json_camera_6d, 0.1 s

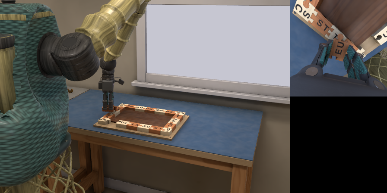R -198 45 1704, -3 94 35, 2 35 -94, 43. Base. Camera 678, -1 -95 -33
{"arm": {"position": [-0.198, 0.045, 1.704], "rotation": [0.999, 0.023, 0.031, 0.021, 0.347, -0.938], "gripper": 0.043}, "base": [0.000, 0.000, 0.000]}

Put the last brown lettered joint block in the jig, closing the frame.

{"arm": {"position": [-0.181, 0.064, 1.653], "rotation": [0.978, 0.110, -0.177, -0.204, 0.330, -0.922], "gripper": 0.033}, "base": [0.000, 0.000, 0.000]}
